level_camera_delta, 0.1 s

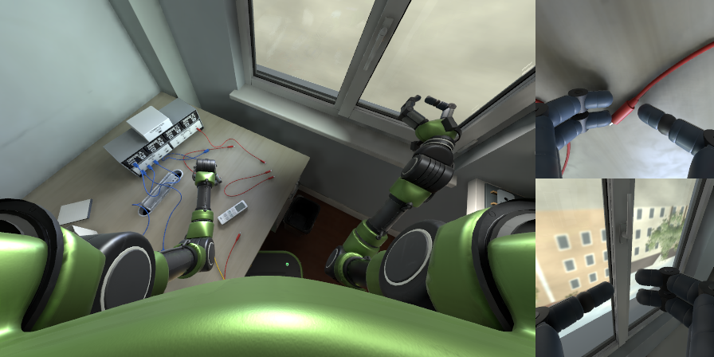R 436 344 442, -9 -14 99, -99 10 -8, 21, tips 0 -19 130, 12 19 131, -12 18 131. L -285 866 461, 6 100 4, -54 0 84, 25, tips 0 22 129, 12 -20 130, -12 -20 130. Base. Head 0 62. Camera 1620, 0 88 47, 100 0 0

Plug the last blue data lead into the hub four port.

R500500500500500500499t500501499i500500500m500500500 L500470498501497499501t500500500i500500500m500500500 B500500500 E500500
